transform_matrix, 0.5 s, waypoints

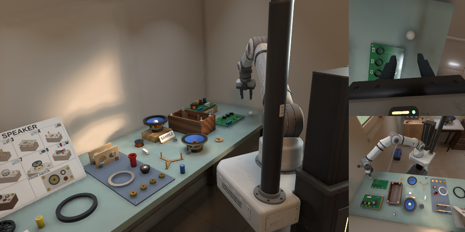R 738 -317 946, 20 -21 -96, -73 -68 0, 44. Base. Camera -571 571 1394, 90 -27 -33, -31 -95 -8
matrix: 0.649 -0.735 0.197 0.738 -0.704 -0.678 -0.211 -0.317 0.288 -0.001 -0.957 0.946; gripper: 0.044
base: 0.000 0.000 0.000

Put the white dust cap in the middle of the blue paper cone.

matrix: 0.603 -0.766 0.225 0.770 -0.720 -0.643 -0.261 -0.375 0.345 -0.004 -0.939 0.875
